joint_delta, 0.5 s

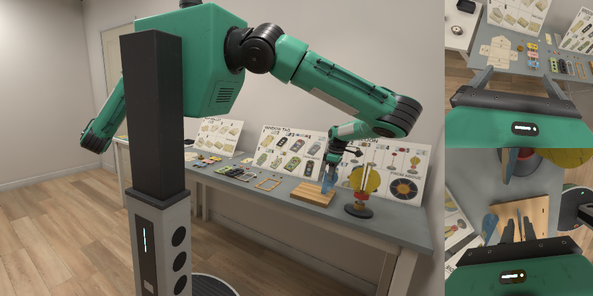R joints 33 60 -56 92 65 -72 -59, 518 -432 113, 0 4 -100, -100 8 0, 21. L joints -29 19 59 121 78 -80 145, 331 560 302, 76 -22 -61, -17 -97 15, 110. Torso joints 855. Base. Camera -557 -529 500, 81 53 -26, 55 -83 2

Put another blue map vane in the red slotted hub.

R495491497487493510497479 B500500500
